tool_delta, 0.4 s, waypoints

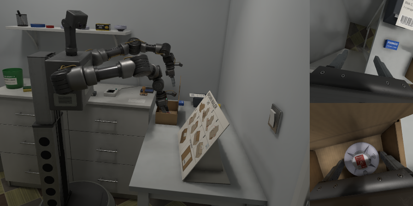R 101 598 1428, 31 95 -4, -11 -1 -99, 109. L 171 508 1871, 26 97 -2, -8 0 -100, 78. Base. Camera 628, 1 34 94, 100 -4 0

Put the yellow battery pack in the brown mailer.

R516524404501503500460 L500500499 B500500500
